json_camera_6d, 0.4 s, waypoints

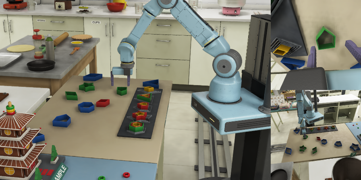R -42 -34 1970, 0 94 35, -100 -1 2, 72. Base. Camera 1527, 0 -93 -36
{"arm": {"position": [-0.042, -0.034, 1.970], "rotation": [-0.028, 0.354, -0.935, -1.000, -0.012, 0.025], "gripper": 0.072}, "base": [0.000, 0.000, 0.000]}

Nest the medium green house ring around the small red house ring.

{"arm": {"position": [-0.045, -0.005, 1.981], "rotation": [-0.028, 0.362, -0.932, -1.000, -0.011, 0.025], "gripper": 0.061}, "base": [0.000, 0.000, 0.000]}
